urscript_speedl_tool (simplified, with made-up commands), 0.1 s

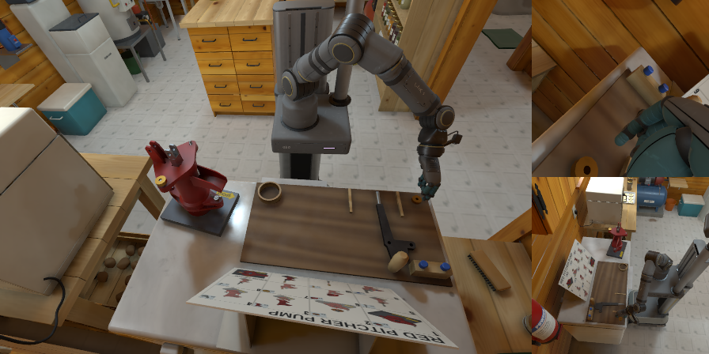R 414 654 443, 0 100 0, -15 0 -99, 25, tips 13 13 105, 13 65 105, 5 36 62. Base. Camera 722, -7 78 63, 100 9 0

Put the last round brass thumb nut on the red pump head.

speedl(in_tool([-0.002, 0.001, 0.087, 0.00, 0.00, 0.00]), a=5)
rq_move(177)
set_thumb([0.000, 0.000, 0.000])
set_index([0.000, 0.000, 0.000])
set_middle([0.000, 0.000, 0.000])
set_base([0.000, 0.000, 0.00])
